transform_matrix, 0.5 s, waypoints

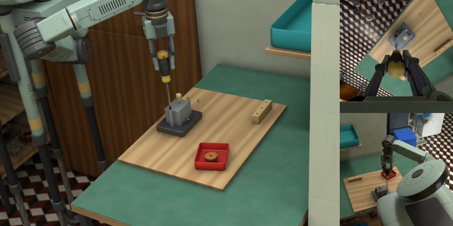R 625 -41 260, 0 0 -100, 72 69 0, 31. Base. Camera 1503 -1283 1008, -49 70 -52, 85 52 -11
matrix: -0.694 0.720 0.004 0.625 0.720 0.694 0.002 -0.041 -0.001 0.005 -1.000 0.260; gripper: 0.031
base: 0.000 0.000 0.000

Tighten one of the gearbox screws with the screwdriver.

matrix: 0.437 0.900 0.003 0.628 0.900 -0.437 -0.002 -0.040 0.000 0.004 -1.000 0.257; gripper: 0.000
